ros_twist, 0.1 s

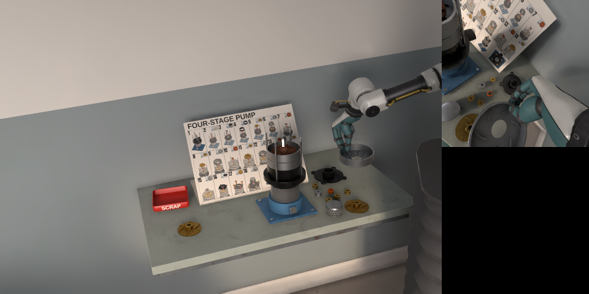R 329 -524 170, -17 17 -97, 68 -69 -24, 0, tips 14 38 123, 23 49 123, 6 50 124, -10 43 56, -22 42 51. Base. Camera 259 943 880, 30 -85 -43, -95 -29 -9

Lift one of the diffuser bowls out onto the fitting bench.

twist: {linear: {x: -0.143, y: -0.068, z: -0.213}, angular: {x: 0.02, y: 0.01, z: 0.05}}
gripper: {position: 0.000}
thumb: {thumb_x: 0.000, thumb_y: 0.000, thumb_z: 0.000}
index: {index_x: 0.000, index_y: 0.000, index_z: 0.000}
middle: {middle_x: 0.000, middle_y: 0.000, middle_z: 0.000}
ring: {ring_x: 0.000, ring_y: 0.000, ring_z: 0.000}
little: {little_x: 0.000, little_y: 0.000, little_z: 0.000}
cmd_vel: {linear: {x: 0.000, y: 0.000}, angular: {z: 0.00}}
